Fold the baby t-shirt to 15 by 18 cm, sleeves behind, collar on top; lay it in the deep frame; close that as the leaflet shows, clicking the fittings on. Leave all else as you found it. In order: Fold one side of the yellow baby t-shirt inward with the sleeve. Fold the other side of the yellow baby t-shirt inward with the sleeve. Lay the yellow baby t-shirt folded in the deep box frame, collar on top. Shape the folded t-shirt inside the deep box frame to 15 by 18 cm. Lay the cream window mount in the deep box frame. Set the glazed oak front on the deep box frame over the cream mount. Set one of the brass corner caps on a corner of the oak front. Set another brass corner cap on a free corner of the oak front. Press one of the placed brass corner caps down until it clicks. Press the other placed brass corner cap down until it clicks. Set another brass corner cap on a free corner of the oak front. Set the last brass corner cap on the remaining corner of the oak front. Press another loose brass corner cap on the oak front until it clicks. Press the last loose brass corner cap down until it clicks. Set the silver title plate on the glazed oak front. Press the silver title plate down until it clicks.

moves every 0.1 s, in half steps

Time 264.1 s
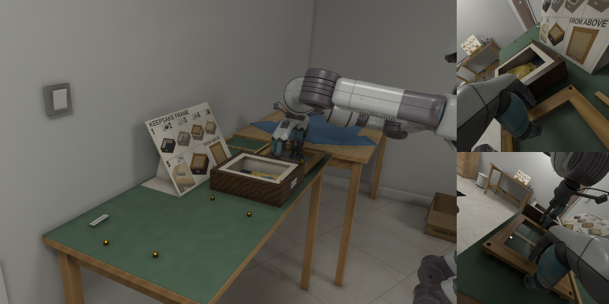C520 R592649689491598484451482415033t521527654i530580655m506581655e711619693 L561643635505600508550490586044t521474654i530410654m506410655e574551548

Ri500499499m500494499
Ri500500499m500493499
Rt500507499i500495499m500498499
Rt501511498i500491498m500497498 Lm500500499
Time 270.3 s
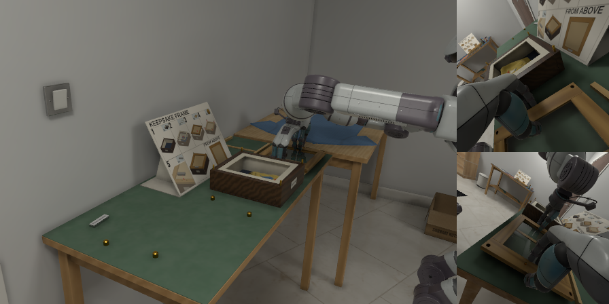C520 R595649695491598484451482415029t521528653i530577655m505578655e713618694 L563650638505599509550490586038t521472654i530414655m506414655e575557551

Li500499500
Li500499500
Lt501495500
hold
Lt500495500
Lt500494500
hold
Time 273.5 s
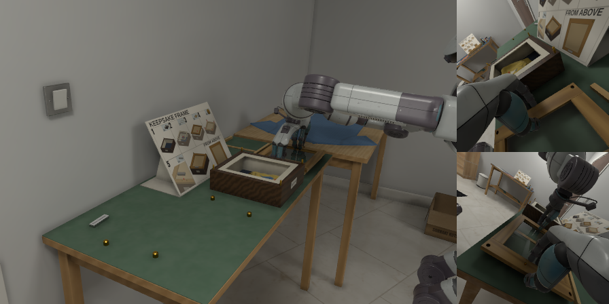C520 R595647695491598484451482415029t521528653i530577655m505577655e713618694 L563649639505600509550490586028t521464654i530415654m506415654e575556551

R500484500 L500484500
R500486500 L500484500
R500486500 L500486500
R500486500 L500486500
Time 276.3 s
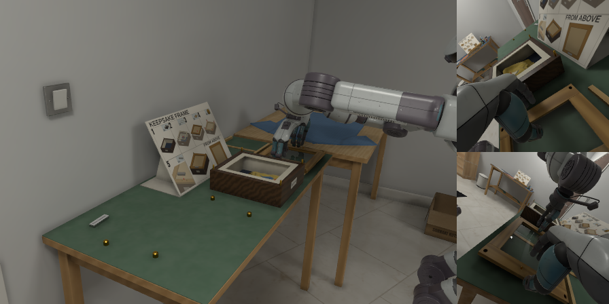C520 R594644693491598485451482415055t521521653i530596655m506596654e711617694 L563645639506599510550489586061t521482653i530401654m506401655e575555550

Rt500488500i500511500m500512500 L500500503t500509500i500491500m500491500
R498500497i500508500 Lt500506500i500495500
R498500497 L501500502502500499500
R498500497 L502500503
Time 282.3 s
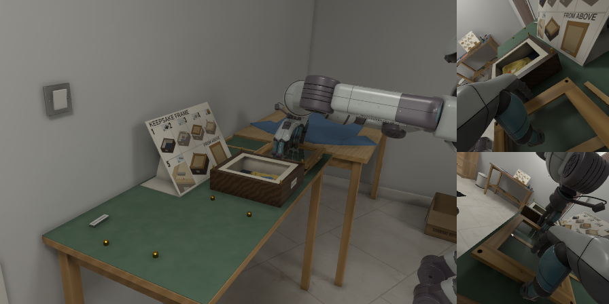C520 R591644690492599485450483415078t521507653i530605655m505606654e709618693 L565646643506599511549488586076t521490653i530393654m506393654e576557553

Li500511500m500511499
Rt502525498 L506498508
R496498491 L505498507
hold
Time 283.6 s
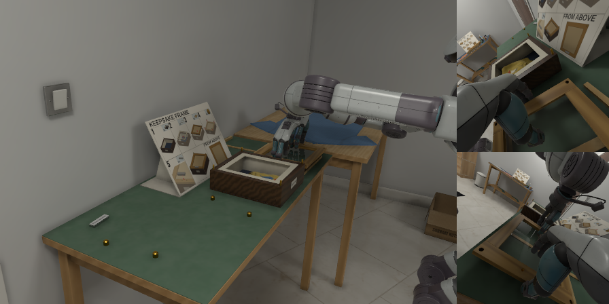C520 R592644690492599485449483416075t521510653i530605655m505606654e711618693 L564646643506599511550488585076t521490653i530394655m506394654e576557552

R504494488500508500500 L502498513502510499500
R506496488500510500500 L502496516502512499500
R507496485498512501500 L500496517502514499500
R510498486497514502500t502522498 L498496518502514499500
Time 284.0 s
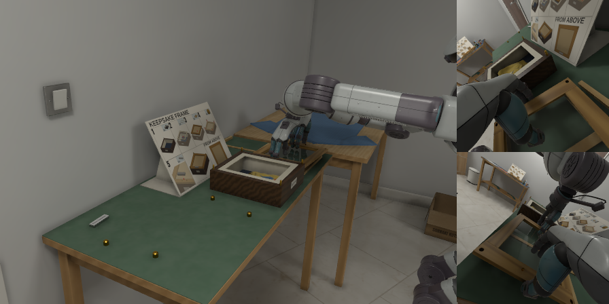C520 R594644690491599486443484419074t521511653i530605655m505606654e715619694 L563645644507599510557488581075t521490653i530395655m506395654e576557552

R508494484498514501500 L498496518502516499500
R508496484498514501500 L499496520503516500500i499510500
R507494485500514503500 L499496520503516500500
R508498484498516501500 L499498520502516499500
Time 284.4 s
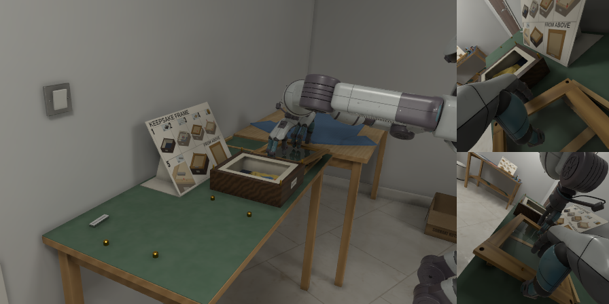C520 R596644688490599487436484425074t522511653i530605655m505606654e722620695 L561645646508599509564488576075t521490653i530395655m506395655e576556553

R508496484498514501500t501521498 L501496519502516499500
R506496484498514501500 L503496518502514499500
R506496484500514503500 L502496520502516499500m500510498
R506496484500514503500t501520499 L502496520502516499500
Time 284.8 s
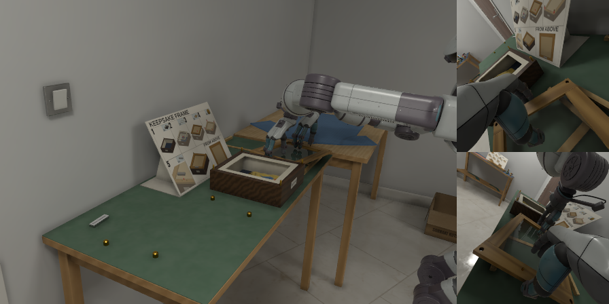C520 R599644687489599488429484432074t521511653i530605655m505606654e728621695 L560645648509599508571488569075t521490653i530395655m506395655e576556553

R507496485497514502500 L502496520503516500500
R506496484498514501500 L503496522503516500500i500510499m500509499
R506496484498516501500t501520499 L503498522502516499500
R505496482500514503500t501519499 L505498521502516499500i500509499
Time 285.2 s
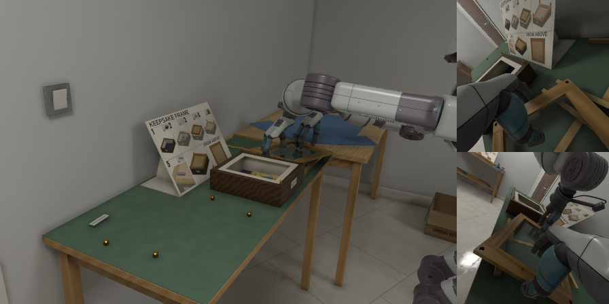C520 R601644685487599490421484441074t521511653i530605655m505606654e734621696 L558645651510599507579487560075t521490653i530395655m506395654e577556554

R506496484500514503500 L505498518502514499500
R504494485500514503500t501519499 L505496518502514499500
R502496486498512501500 L507496517502512499500
R499496488498508501500 L507498517502510499500
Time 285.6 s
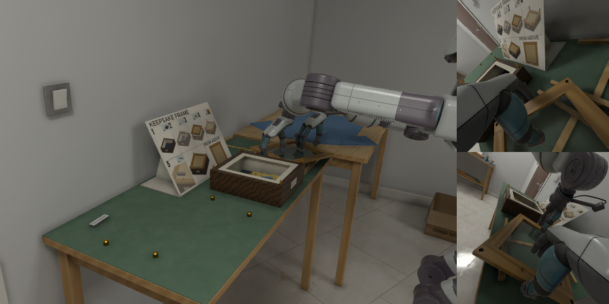C520 R603644683486599491416484448075t521511654i530605655m505606654e739621696 L557645653511599507584487553075t521490653i530395654m506394654e577556554

R499496491498506501500 L508498514502508499500
Rt501518499
R495496493500502503500 L510498508i500509500
Lm500508499
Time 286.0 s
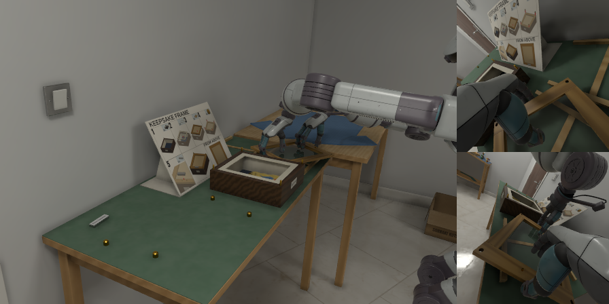C520 R604644683486599491415483451075t521510654i530605655m505606654e740621696 L557645654511599506585487550075t521490653i530395654m506395654e577556554

hold
hold
R494496495 L510496508500502500500
R496494491498504501500t501517499 L509494509500504500500
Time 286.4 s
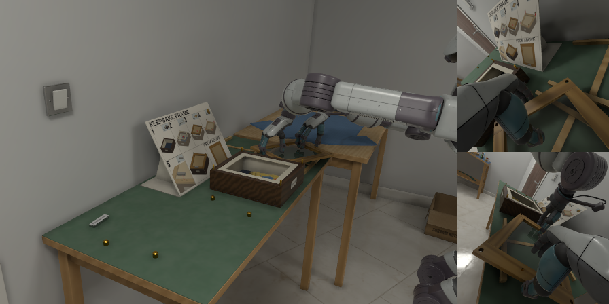C520 R603643683486599492414483451075t521510654i530605655m505606654e741621696 L557645654511599506586488550076t521490653i530394654m506394654e577556554

R496492488498506501500 L506494513502508499500
R498490487498508501500 L505492514502510499500
R498488484498512501500 L505490514502512499500
R499488481500514503500 L503488515502514499500
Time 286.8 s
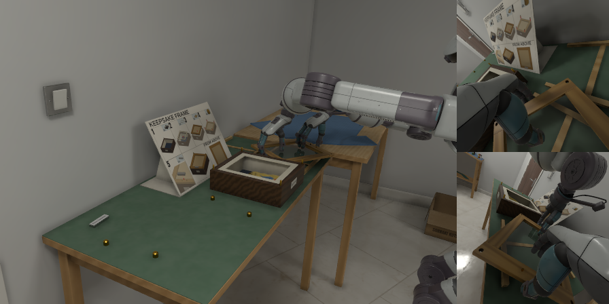C520 R604642681485599492411483457075t521510653i530605655m505606654e742621696 L555643656511599505589488544076t521490653i530394654m506394654e577555554

R498484480501516502500 L504488517502516499500
R498484480501516502500 L504488519502518499500
R498484480498516501500 L504488519502518499500
R498486480498516501500 L504486519500518500500
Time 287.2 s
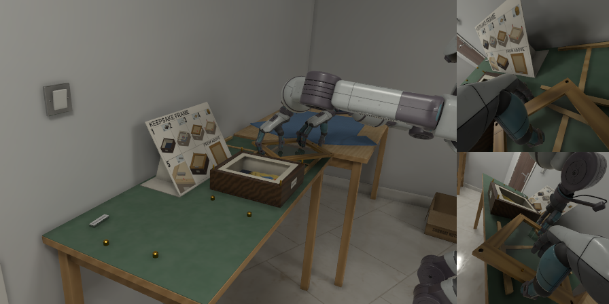C520 R605640678485599494407484466076t521509653i530605655m505606654e745620696 L554641658512599505593487535076t521490653i530394655m506394654e577554553

R498484480500516503500 L505484518500516500500
R498486480500516503500 L507488517500516497500
R495486479500516503500 L507488517500518497500m501509498
R495482479500516500500 L505488518502518499500
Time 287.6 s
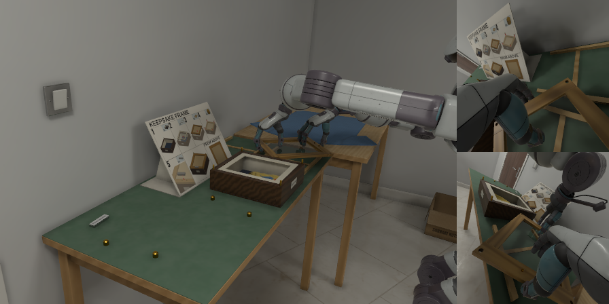C520 R605638674484599496404483478076t521509653i530605655m505606654e747620696 L553639661512599502597487523076t521490653i530394655m506394654e577553553

R493482480500516500500 L507488520502518499500
R493484480500516503500 L507488517502516499500i499509500
R493486480500516503500 L509488516502516499500m500509499
R493484480500516503500 L510486517500518500500
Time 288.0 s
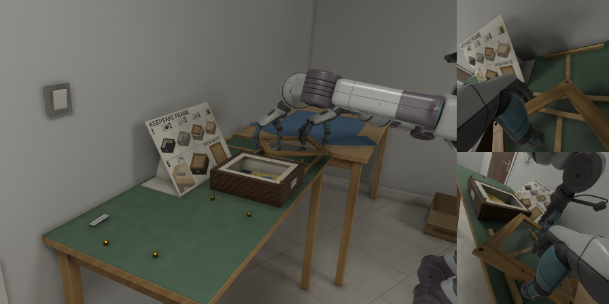C520 R605636671484599497402483488076t521509653i530605655m505606654e746621696 L552637663513599502598487514076t521490653i530394655m506394654e577553553

R493482480501516502500 L510486517500518500500
R493484480501516502500 L508486519502518499500
R492484481501516502500 L509488516500516497500i500510500
R490486483500516503500 L509488516500516497500m500510499
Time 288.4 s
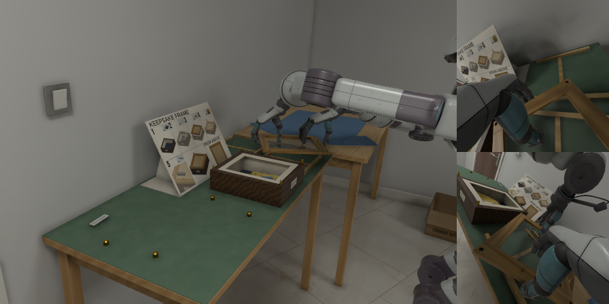C520 R605633667483599500401483500076t521509653i530605655m505606654e745622695 L551634666513599500599487501076t521490653i530394655m506394654e577552553

R490484483500516503500 L510488517502518499500
R491484484501516502500t501519498 L512488516502518499500
R490482483501516502500 L510486515500516500500
R490484483501516502500t501520499 L510486515500516500500
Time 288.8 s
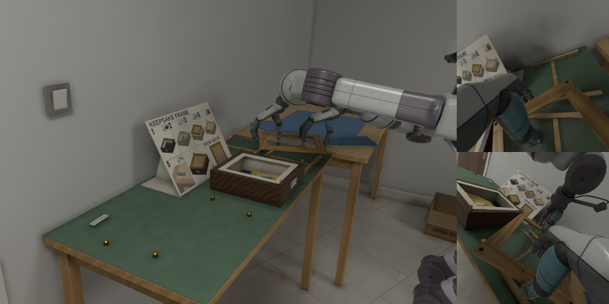C520 R604631664483599501402483510077t521509653i530605655m505606654e741624694 L551632668513599499599487491076t521490653i530394655m506394654e577551553

R490482483500518500500 L512486516500518500500
R488482484500518500500t501520499 L513490515500518497500i500510500
R488484486501516502500 L513490515500518497500m500510499
R488486484501516502500t501521499 L512488514502516499500
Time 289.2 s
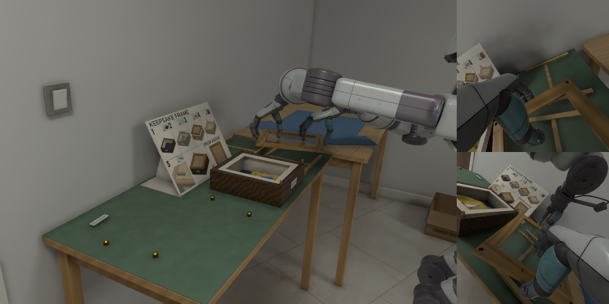C520 R603629660484599503404483522076t521509653i530605655m505606654e736626693 L551630671513599497597487478076t521490653i530394655m506394654e577551553

R488484484501516502500 L513486515500516500500i500511500
R487484485501516502500 L514486512500516500500m500511500
R486484488501516502500 L515490514500518497500
R486484488501516502500t501522499 L514490512500518497500m501511499
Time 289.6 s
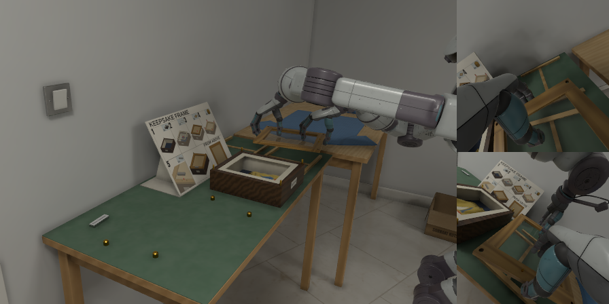C520 R602627657484599505407483531076t521509653i530605655m505606654e729629691 L552627674512599496594487469076t521490653i530394655m506393655e577551553

R485484486501518502500 L514490512499516498500i500511499
R485484486501518502500 L514486512500516500500
R486486488501516502500 L515486511502516499500m500511498
R486486490501514502500 L514488510502514499500m500511498
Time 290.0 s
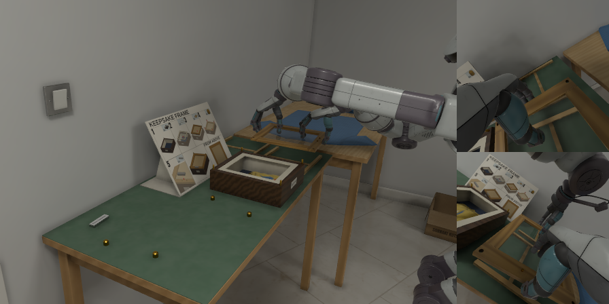C520 R601624654485599507411483543076t521509653i530605655m505606654e722630689 L552625676511599495590488457075t521490653i530395654m506394655e577551553

R487488492501512502500 L515494507499512498500
R488490496501510502500t501522499 L515496507499510498500i499510500
R491492501 L513496505499508498500
R493494500501504502500
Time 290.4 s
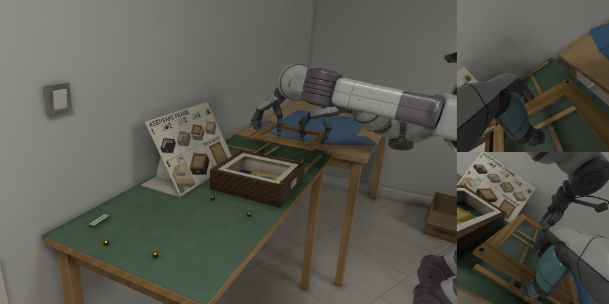C520 R599623652485599508414483548076t521509653i530605655m505606654e717631687 L553624678511599493587487452075t521490653i530395655m506394655e577551553

Rt501523499
Lm500510498
R495494506 Li500509500
hold
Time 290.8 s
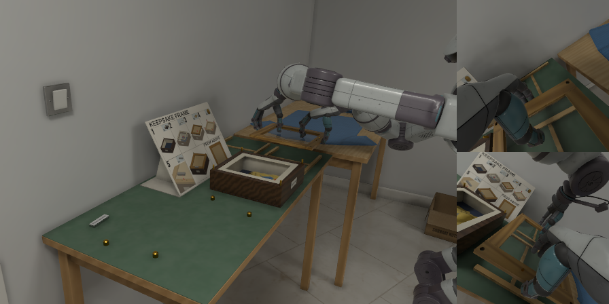C520 R599623652485599508414483548075t521510653i530605655m505606654e716631687 L553624678511599493587487452075t521490653i530394655m506394654e577551553

hold
hold
hold
Li499510499 B500503500
B500507500
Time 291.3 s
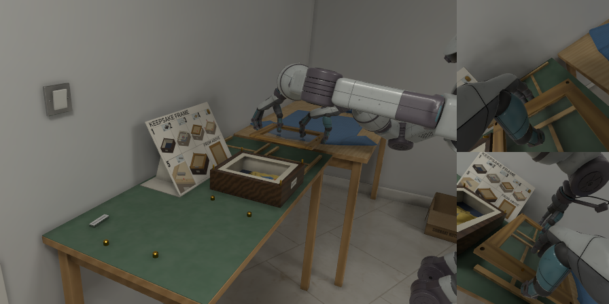C520 R599623652485599508414483548075t521510654i530605655m505606654e716631687 L553624677511599493587487452076t521490653i530394655m506394654e577551553

B499511500
B499515500
Li500509500 B499520500
B499523500
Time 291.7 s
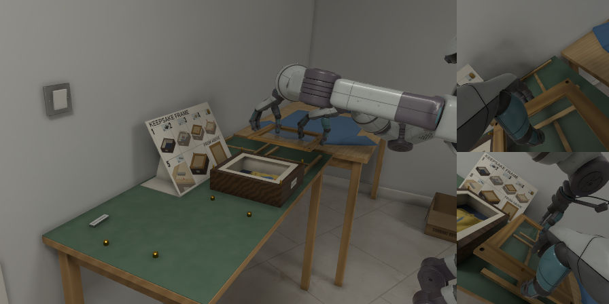C520 R596623646485599508414483548075t521510654i530605655m505606654e713631682 L550624672511599493587487452076t521490653i529394654m506394654e574551548

B499526500
B499529500
B499533500
B499535500
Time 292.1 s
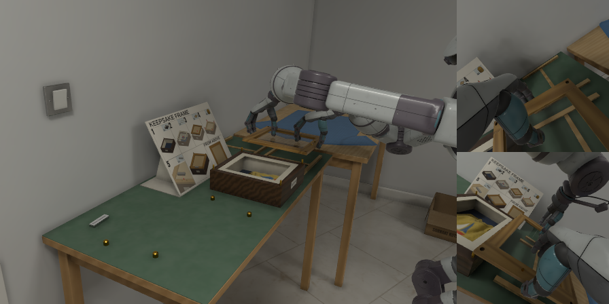C520 R591623637485599508414483548075t521510654i530605655m505606654e708631672 L544624663511599493587487452076t521490653i530394654m506394654e568551538

Rt501521498 Li500510500 B499537500
B498539500
Lm500511499 B498540500
B498541500
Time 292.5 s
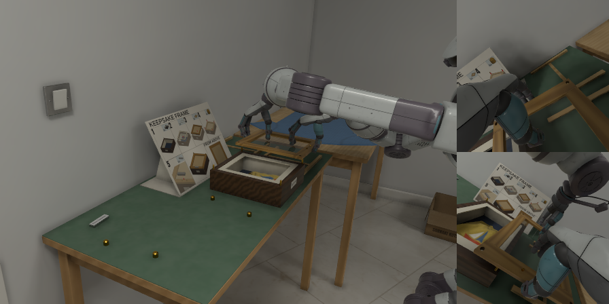C520 R583623623485599508414483548075t521510653i530605655m505606654e700631658 L537624649511599493587487452076t521490653i530394655m506394654e561551524

B498541500
Li500510500 B498541500
B499541500
B499540501
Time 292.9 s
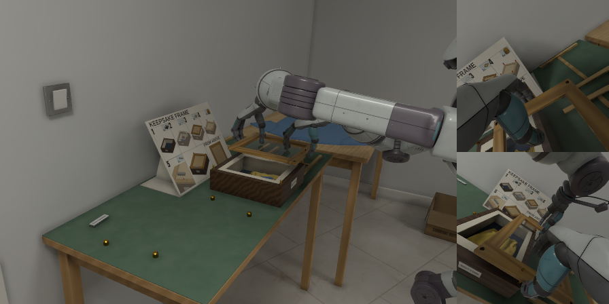C520 R574623606485599508414483548075t521510653i530605655m505606654e692631643 L527624632511599494587487452076t521490653i530394655m506394654e552551510

Lm501512498 B498539500
B498537500
B499534500
B499531500
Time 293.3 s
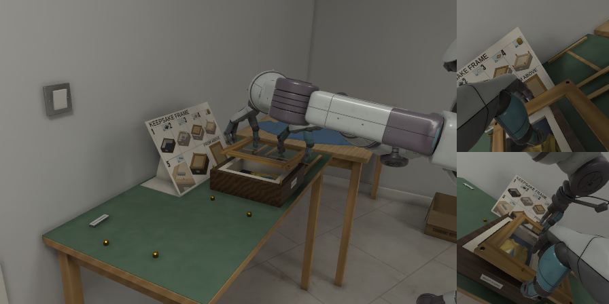C520 R567623593485599508414483548075t521510653i530605655m505606654e684631630 L520623619511599494587487452076t521490653i530394655m506394654e545551496

B499529500
B499526500
B499523500
B499519500
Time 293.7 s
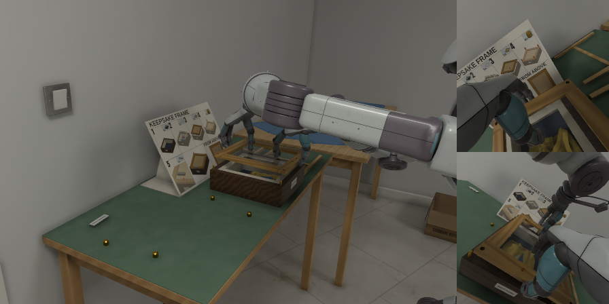C520 R562623585485599508414483548075t521510653i530605655m505606654e679631621 L515624611511599494587487452076t521490653i530394655m506394654e540551487

Lm500512499 B499515500
Rt500520499 B500510500
B500506500
hold
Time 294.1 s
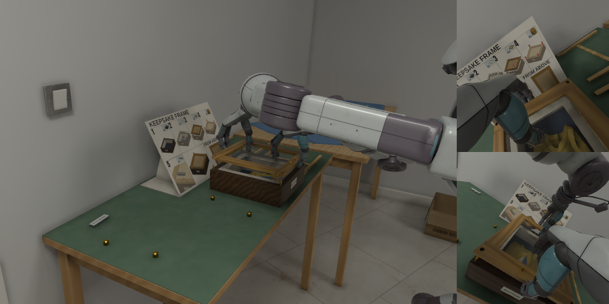C520 R559623581485599508414483548076t521510653i530605655m505606654e676631617 L513624607511599494587487452075t521490653i530395655m506394655e537551483

Lm500512498
Rt501521499
Li500509499
hold
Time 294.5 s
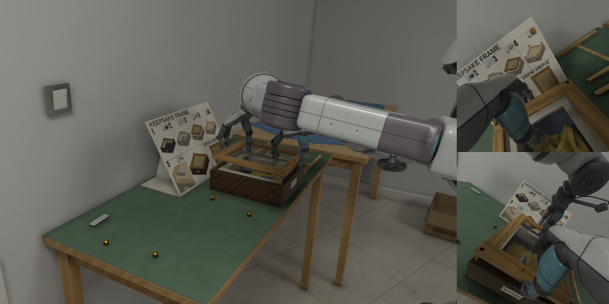C520 R560623581485599508414483548076t521509653i530605655m505606654e676631617 L513624607511599493587487452075t521490653i530395655m506394655e537551483

hold
Lm500511498
hold
hold
L509502499i499508500
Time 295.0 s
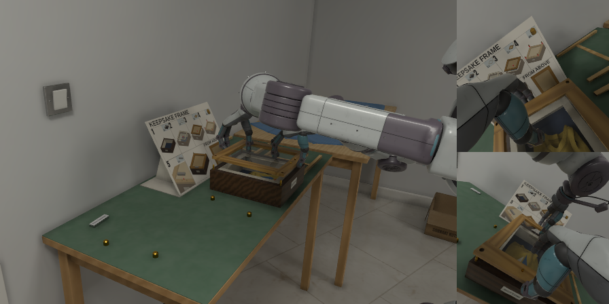C520 R560623581485599508414483548076t521509653i530605655m505606654e676631617 L513624607511599493587487452075t521490653i530395654m506395654e537551483

R493498505500500500500 L508504497
R492502506500498500500 L504508495499498498500
R491504504 L504508495m500510499
R491504504t502522499 L504508495
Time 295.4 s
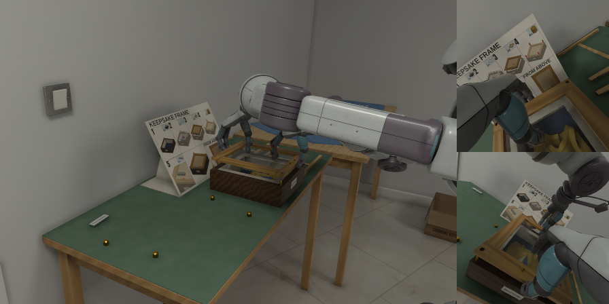C520 R559624581486599508413484547076t521509653i530605655m505606654e676631616 L512625607511599493587487453075t521490653i529395654m506395654e537552483

R492502506498498501500 L504508495499498498500
R492502506 L504510495498498497500i500508501
R491504504 L504510495
R490502502500500500500 L507508495
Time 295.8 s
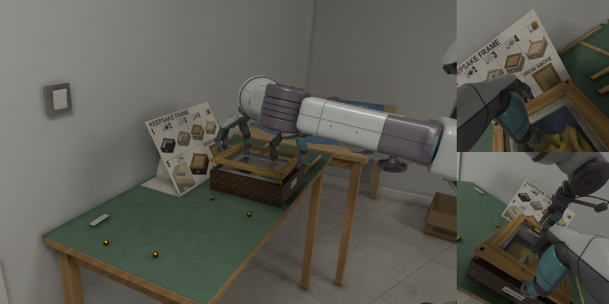C520 R558625581486599506413484546075t521510654i530605655m505606654e677632616 L511627606512599493588486454076t521490653i529394655m505394655e537553483

R492500503t501520498 L507506495499498498500
hold
Li501509499m501511498
Rt501520499
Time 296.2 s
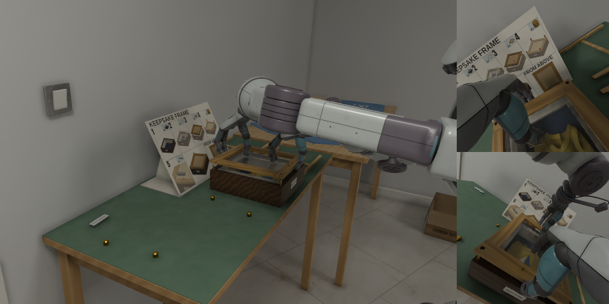C520 R558626581486599506413485546075t522510653i530605655m505606654e676632616 L511627605512599493588486455076t521490653i530394655m505394655e537553483

hold
Rt501520499
hold
Li499508500
